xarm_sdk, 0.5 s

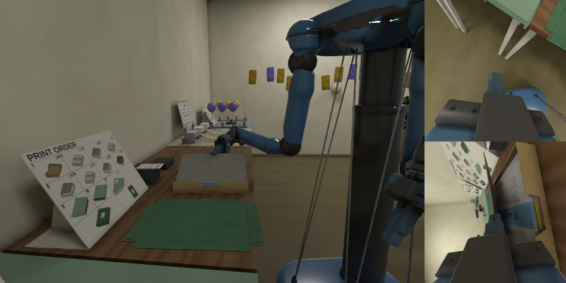R 367 -482 115, 87 37 -32, -21 -30 -93, 1. L 427 285 105, 49 -16 -86, -31 -95 0, 0. Base. Camera 942 463 395, -51 -84 -19, -85 52 -4
right.set_servo_cartesian([367.0, -482.5, 115.1, -109.0, -10.6, -63.5])
right.set_gripper_position(9)
left.set_servo_cartesian([427.5, 284.9, 105.5, -179.8, -31.1, -18.1])
left.set_gripper_position(0)
base.move(0.0, 0.0, 0.0)

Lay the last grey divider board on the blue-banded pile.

right.set_servo_cartesian([366.2, -482.3, 114.1, -109.4, -11.0, -64.0])
right.set_gripper_position(326)
left.set_servo_cartesian([427.6, 284.7, 105.5, -179.8, -31.1, -18.1])
